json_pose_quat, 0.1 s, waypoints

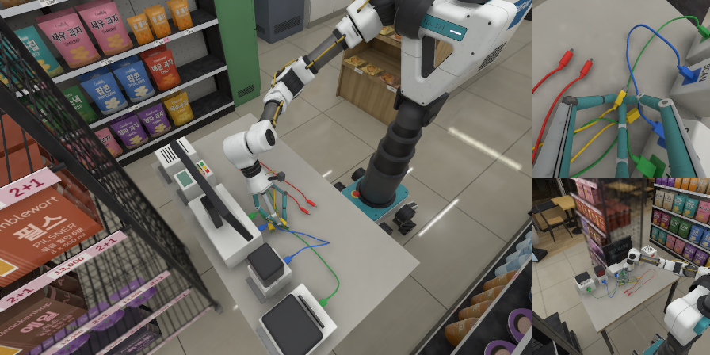R 603 5 15, -10 52 -85, 99 17 -1, 7, tips 0 -15 198, 6 6 197, -4 5 196. Base. Camera 831 341 801, -30 -52 -80, -82 56 -6
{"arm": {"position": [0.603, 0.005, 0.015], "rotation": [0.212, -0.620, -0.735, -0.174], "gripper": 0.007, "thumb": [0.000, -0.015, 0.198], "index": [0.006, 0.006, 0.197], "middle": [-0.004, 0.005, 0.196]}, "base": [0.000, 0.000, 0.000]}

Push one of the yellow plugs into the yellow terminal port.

{"arm": {"position": [0.602, 0.006, 0.011], "rotation": [0.212, -0.622, -0.734, -0.170], "gripper": 0.000, "thumb": [0.000, -0.004, 0.195], "index": [-0.002, -0.001, 0.194], "middle": [0.002, -0.001, 0.194]}}
